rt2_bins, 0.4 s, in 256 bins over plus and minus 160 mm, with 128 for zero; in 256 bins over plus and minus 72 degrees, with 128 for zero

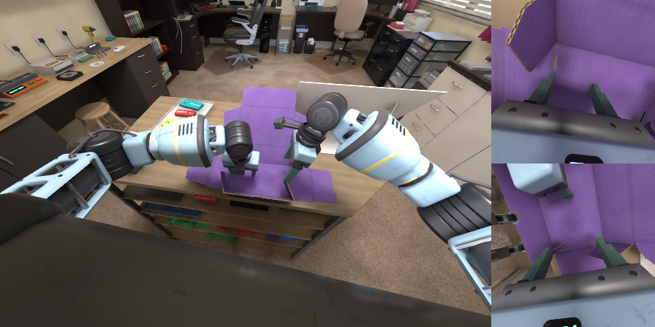R 504 -50 91, -2 22 -97, 100 5 -1, 83. L 504 99 17, 22 1 -98, 6 -100 0, 68. Base. Head 12 51. Camera 158 15 504, 62 13 -78, 21 -98 0

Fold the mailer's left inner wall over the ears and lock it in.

0 142 120 143 128 133 129 1 128 128 128 128 128 128 92 128 128 128 128 128
